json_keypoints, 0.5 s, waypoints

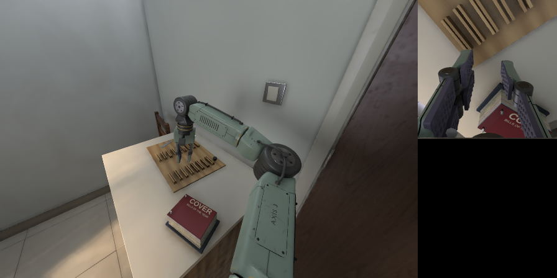R 724 230 155, -3 11 -99, 18 -98 -11, 32. Base. Camera 245 18 552, 85 17 -50, 20 -98 0
{"arm": {"points": [728.3, 217.2, 274.6, 719.7, 255.7, 158.3, 729.3, 204.9, 152.4]}, "base": [0.0, 0.0, 0.000]}

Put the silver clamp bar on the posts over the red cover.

{"arm": {"points": [756.4, 221.7, 236.2, 750.8, 247.1, 116.2, 761.5, 196.2, 116.2]}}
